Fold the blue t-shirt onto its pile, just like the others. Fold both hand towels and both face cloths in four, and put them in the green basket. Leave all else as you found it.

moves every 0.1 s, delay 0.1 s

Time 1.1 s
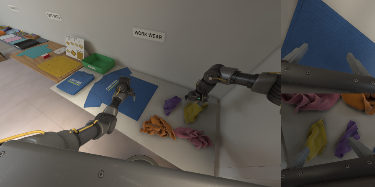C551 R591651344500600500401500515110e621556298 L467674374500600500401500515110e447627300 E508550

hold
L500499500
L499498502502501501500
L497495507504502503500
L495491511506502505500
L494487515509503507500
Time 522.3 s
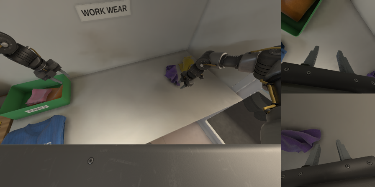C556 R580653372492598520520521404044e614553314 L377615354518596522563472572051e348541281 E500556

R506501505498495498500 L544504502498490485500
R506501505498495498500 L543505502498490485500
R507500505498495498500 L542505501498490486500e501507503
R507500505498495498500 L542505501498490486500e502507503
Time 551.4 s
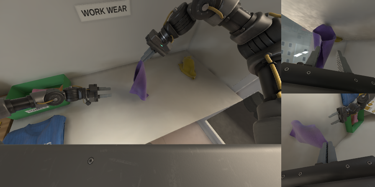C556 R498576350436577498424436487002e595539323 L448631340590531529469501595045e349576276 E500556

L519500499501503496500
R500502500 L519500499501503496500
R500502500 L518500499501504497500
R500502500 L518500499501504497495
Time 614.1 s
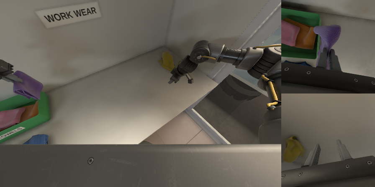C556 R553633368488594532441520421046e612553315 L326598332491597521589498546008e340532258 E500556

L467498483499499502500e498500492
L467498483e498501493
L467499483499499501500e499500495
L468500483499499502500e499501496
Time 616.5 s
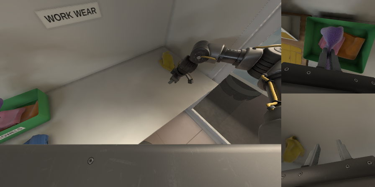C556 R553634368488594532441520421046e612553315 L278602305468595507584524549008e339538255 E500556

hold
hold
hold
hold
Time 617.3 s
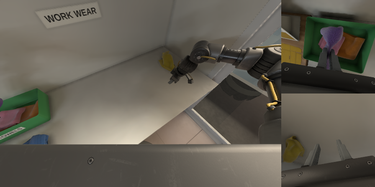C556 R553634368488594532441520421046e612553315 L278602305468595507584524549008e339538255 E500556

L500504498499500501500
L499510496498500502500
L498516495497499503500
L498519494496499503500
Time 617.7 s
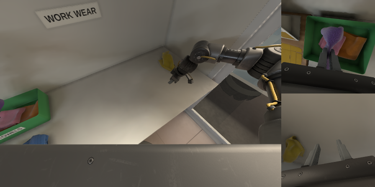C556 R553634368488594532441520421046e612553315 L278606303467594505583527549008e338540254 E500556

L499519495496499503500
L500519496496499503500
L501517498496500503500
L501517498495500503500e500508507
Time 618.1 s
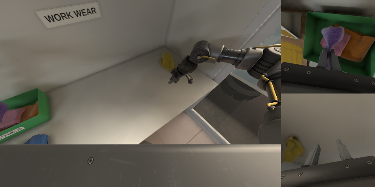C556 R553634368488594532441520421046e612553315 L278614302463593499582533548008e338543255 E500556

L501515500496499502500
L502515501496499502500
L504514503496499502500
L505514503496499502500
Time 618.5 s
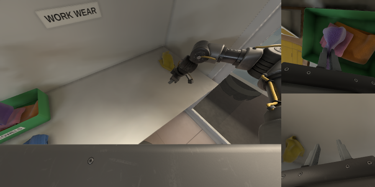C556 R553633368488594532441520421046e612553315 L279621302461592493580537547008e339545259 E500556

L506513504497500502500
L507513504497500503500
L508513504497499503500
L509513505497499502500
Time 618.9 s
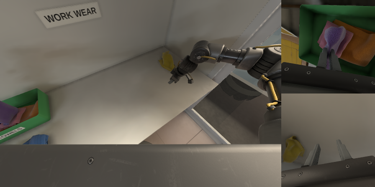C556 R553633368488594532441520421046e612553315 L281626304458590489579542545008e340546263 E500556

L510513506497500502500
L511513506497500502500
L511512506497500502500
L511512506498500502500
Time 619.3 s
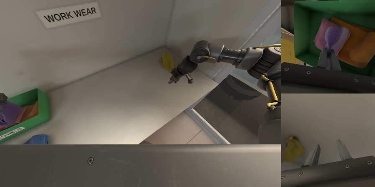C556 R553633368488594532441520421046e612553315 L286632306457589485578545544008e342548267 E500556

L511513506498500502500
L511512506498499502500
L511512506
L511511507498500501500
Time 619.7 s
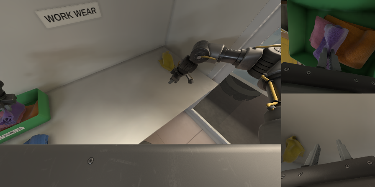C556 R553633368488594532441520421046e612553315 L290637309455588483576548544008e343550272 E500556

L510511506498500502500
L510510506498500502500
L510510505
L509510505499500501500
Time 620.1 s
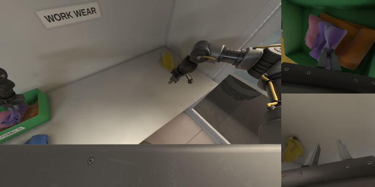C556 R553633368488594532441520421046e612553315 L294642312454586481575550542008e345552276 E500556

L509510505
L509509505499500500500
L508508504498500500500
L508508504
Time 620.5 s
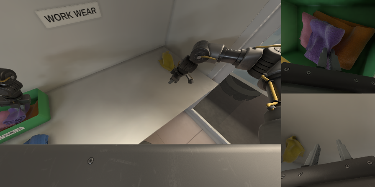C556 R553633368488594532441520421046e612553315 L298646314454586480575551542008e347554280 E500556

L506506503499500501500
L504504502
L502502501
hold
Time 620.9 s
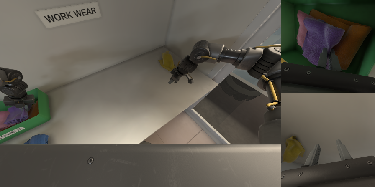C556 R553633368488594532441520421046e612553315 L300648315453586479575551542008e348555282 E500556

hold
L503499502
L506498503
L508498504500500500500
L508498504
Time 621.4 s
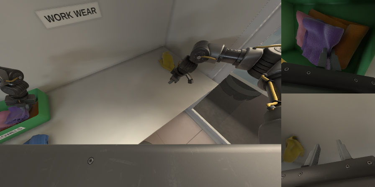C556 R553633368488594532441520421046e612553315 L302648316453586479575551542008e348555282 E500556

L508498504
L507498503500500500500
L505499502
hold
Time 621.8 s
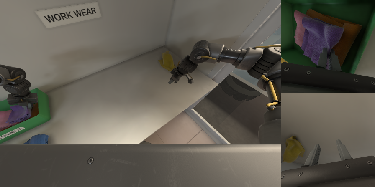C556 R553633368488594532441520421046e612553315 L305647317454586479576550542008e349554282 E500556

hold
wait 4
L500500500500500500510
L500501500500500500514
hold
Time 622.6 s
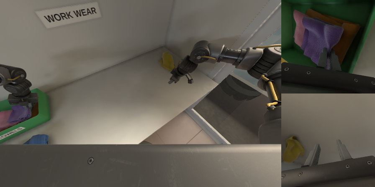C556 R553633368488594532441520421046e612553315 L305647317454587480576550542022e349554283 E500556

L501500500500500500503
L502498501
L503495501500500500503
L505493502
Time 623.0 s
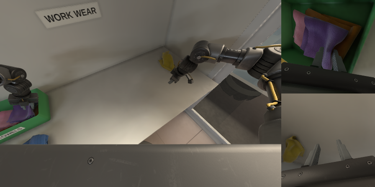C556 R553633368488594532441520421046e612553315 L305647317454587480576550542028e349554283 E500556

L507491503
L508490504
L508488504500500500505
L508486504500500499500
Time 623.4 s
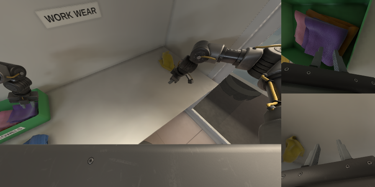C556 R553633368488594532441520421046e612553315 L308643319454586480576550542033e349552283 E500556

L509484504501500499504
L509481503503500498500
L508478503506501496500
L505478501507501496500
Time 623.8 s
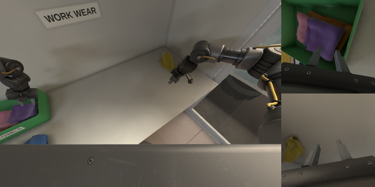C556 R553634368488594532441520421046e612553315 L312636320456588483577547543037e346547278 E500556

L501480498506500496504
L496481498506500496500
L491482497506500496500
L487482494506500497500
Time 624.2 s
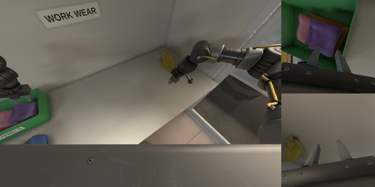C556 R553633368488594532441520421046e612553315 L311628320461592491580538547041e342545269 E500556

L483482492506500497505
L479483490507500496500
L475484489507500496500
L470485487506500497500
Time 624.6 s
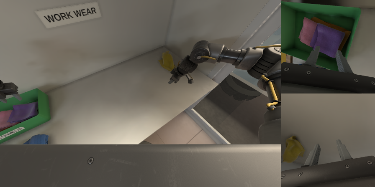C556 R553633368488594532441520421046e612553315 L304620317467594500582529550046e339545258 E500556

L469487487506500497500
L479492491
L492497496
hold
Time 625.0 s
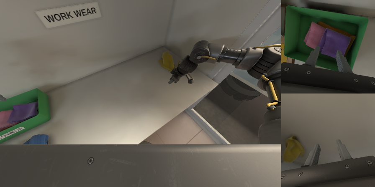C556 R554633368488594532441520422046e612553315 L294616312470595507583522552046e338546254 E500556

hold
hold
hold
R501500502501497497500
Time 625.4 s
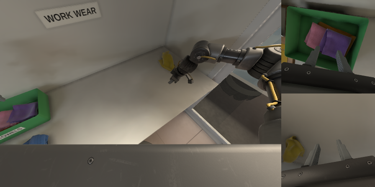C556 R553634368488594532441520421046e612553315 L294616312470595506583523552046e338546253 E500556

R504500506502495494500
R506501510503491491500
R507502512504489489500
R508502513505488488500
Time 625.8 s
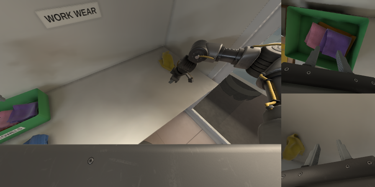C556 R555634371494594534451527417046e609552317 L294616312470595506582523552046e338546253 E500556

R508502512505488488497
R508502512505487488500
R508503512505487487500
R508503513505488487500
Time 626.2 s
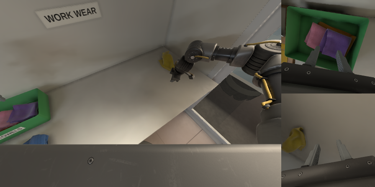C556 R558635376503591541473540412043e605551319 L294616312470595506583523552046e338546253 E500556

R507503513505488487500
R507503513505488487500
R508504512505488488500e494499503
R508504512505488488500e494499502
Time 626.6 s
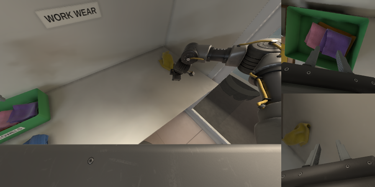C556 R561636381512587549497549413043e602551321 L294616312470595506583523552046e338546253 E500556

R508503512505487488497e496498502
R507503512504487487497e495500503
R507505511504488487500e496504503
R507505511505488488500e498503501
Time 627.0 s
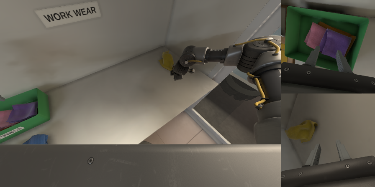C556 R565638387518581557522553418040e600551322 L294616312470595506582523552046e338545253 E500556

R508505511505487488500
R507503512504488487500
R507505511503489486500
R507505512503489486500
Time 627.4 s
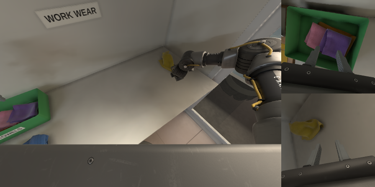C556 R567640391522573565546551427040e598552323 L294616312470595506582523552046e338546253 E500556

R507505512502489486497
R507506512502489486500
R507507511502489486500e498510500
R507507510502489486500e503514498
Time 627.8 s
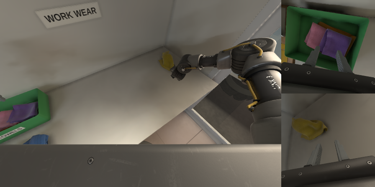C556 R571642397525566571567541438037e596554323 L294616312470595506583523552046e338545253 E500556

R507507510502489485500e502514498
R507507511503489485500e500512499
R506508511503489486500e499511499
R507509511502489486500e499511499
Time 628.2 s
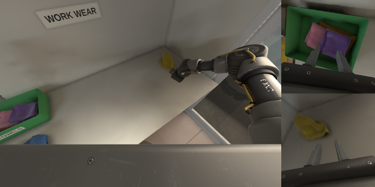C556 R573646401527558577583527451037e596560323 L294616312470595506583523552046e338546253 E500556

R507508511502489486497e499510499
R506509510502489486500e499510499
R506508510502489486500e499508499
R505507508502491489500e497507500
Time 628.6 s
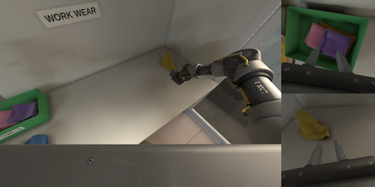C556 R576649406526551582593509465034e595564323 L294616312470595506582523552046e338545253 E500556

R504505506501493492500e498506500
R502502503501496495500
hold
hold
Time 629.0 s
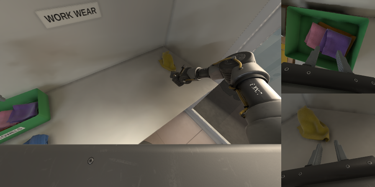C556 R577651408524547585596500473034e595565322 L294616312470595506583523552046e338546253 E500556

hold
R501502502499500501500
R502505504498499501497e503506498
R503508507496498501500e504510497
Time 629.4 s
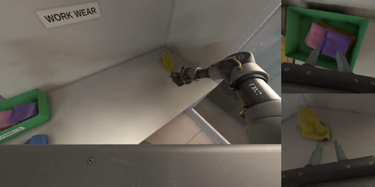C556 R578652409523548585597500474034e595566322 L294616312470595506583523552046e338546253 E500556

R504511508495498501500e504513496
R504511510495498501500e504514495
R504512509495498501500e503515495
R504511510495497502500e501514496
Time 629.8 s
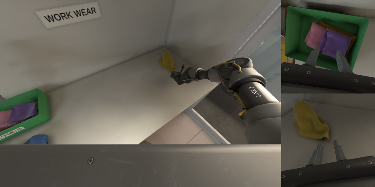C556 R579656413520554581597499477031e596572320 L294616312470595506583523552046e338545253 E500556

R504511510495497502496e498513497
R505511510495498501500e494510498
R504511509495498501500
R503509507496498501500
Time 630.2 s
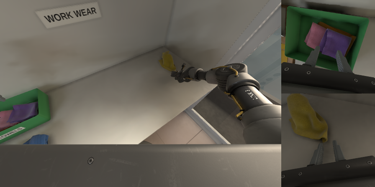C556 R581662417516561578598500480027e594577320 L294616312470595506582523552046e338546253 E500556

R502506505497498501500
R501503502
R501501501
hold
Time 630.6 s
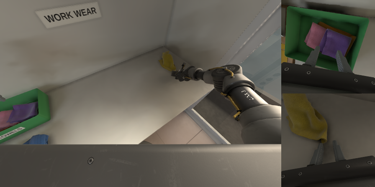C556 R582663418514563576598500482027e592578320 L294616312470595506583523552046e338546253 E500556

R500500500
hold
R502501502498500500500
R504502504495500501500
R504502505494500501500
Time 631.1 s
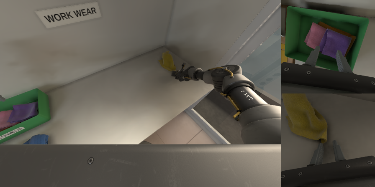C556 R582664419514564575598500482027e591579321 L294616312470595506582523552046e338546253 E500556

R503502504494500501500
R502501505496500501500
R502499506
R502498506500501500500
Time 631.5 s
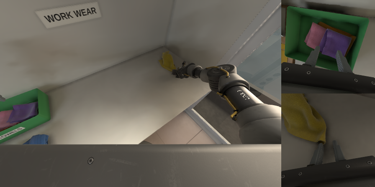C556 R584664421513570570598500482027e586580322 L294616312470595506583523552046e338546253 E500556

R501498506502501499500
R501498506505500499500
R501499506507500499500
R502499506508500498500
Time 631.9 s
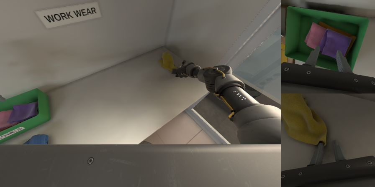C556 R584664424514567573598500482027e585582321 L294616312470595506583523552046e338546253 E500556

R501499505509500498500
R501500505509500499500
R501500504508500499500
R501500502505500499500
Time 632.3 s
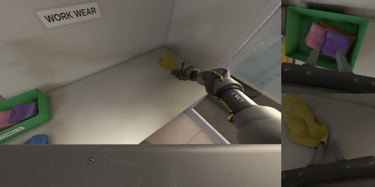C556 R584663426515557581598500481027e584586320 L294616312470595506583523552046e338546253 E500556

hold
hold
hold
hold
R501499499498500500500
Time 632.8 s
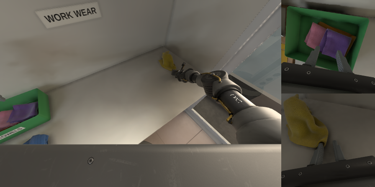C556 R584664426515554582598500482027e584586320 L294616312470595506583523552046e338546253 E500556

R502499497496500501500
R503499498495500501500
R504500500495500501500
R503500503
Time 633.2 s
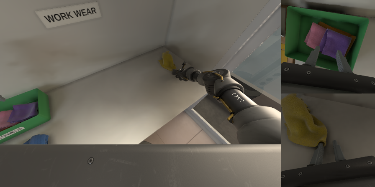C556 R585663426515560579598500482027e585584321 L294616312470595506582523552046e338546254 E500556

R502500504498500500500
R501501505
R501500506499500500500
R501501506
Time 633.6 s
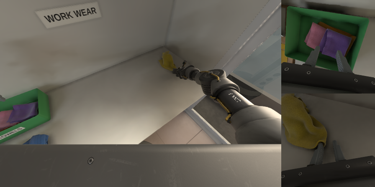C556 R586664428515561578598500482027e580586321 L294616312470595506583523552046e338546253 E500556

R501500506
R503502504501500500500
R502500503502500500500
R500499502
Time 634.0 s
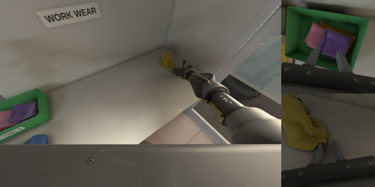C556 R587664429514561578598500482027e572591320 L294616312470595506583523552046e338546253 E500556

hold
hold
hold
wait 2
R501500499 L507498500502499497500
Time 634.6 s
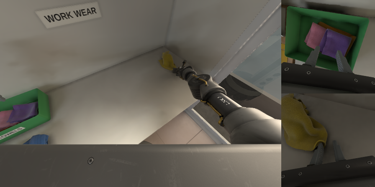C556 R587664430515560579598500482027e571592320 L294616312470595506583523552046e338546253 E500556

R500498497 L515496501503498494500
R499495495 L523494501504497491500
R499494493 L528493502505496489500
R499495493 L532494502506495488497
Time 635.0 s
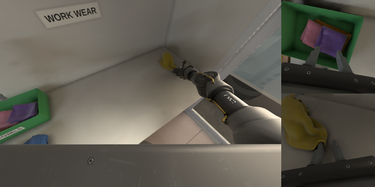C556 R586662428515560579598500482027e581586321 L301614313479597510582513555046e337545250 E500556

R499493492 L536494504506494486500
R498493491500502503500 L540495506504493486500
R499491491499505507500 L542494509501492487500e502486503
R499491491499508510500 L546494511499491487500
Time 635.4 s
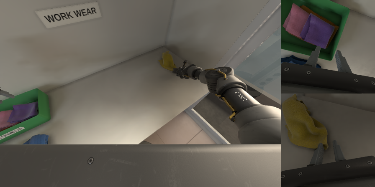C556 R586660425515560578598503480027e590580321 L316612315496599516577493563043e337542248 E500556

R500488491499509511500 L549492511498490488500
R499489490499509511500 L550493510497490488500
R499488491500508511500 L549494511498491488497
R498490493500508511500 L547496511498491488500e501500508
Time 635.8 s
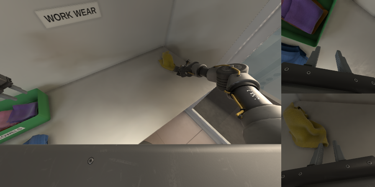C556 R585655421515563576593517468027e597575319 L336609319510599513566483573043e338538251 E500556

R498492494499509511500 L544497510498491488500
R497495496499510511500 L540499509497491488500
R497497496500511511500 L538499509495492489500
R497498497500511512500 L536499507494493489500
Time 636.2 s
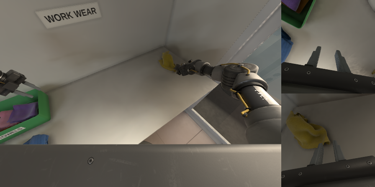C556 R584652419515566574584532455027e600574318 L354609323525596511552477582040e339538256 E500556

R497498497499512512500 L536499507494494490500
R498498497499512512500 L535500506494493490497
R496498497500512511500 L533500506494493490500
R497498497500512511503 L532501505494494489500
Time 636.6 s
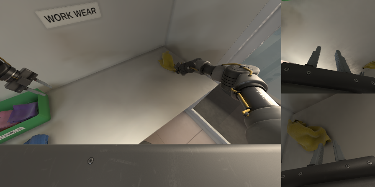C556 R583651417515569571568545442027e600575318 L369609326537593506540478589040e340536261 E500556

R497498498500512512500 L532500506494494489500
R498498498500512512500 L531500505494493490500
R498499498500512512500 L531500504494493490500
R497499497499512512500 L530501504494494490500
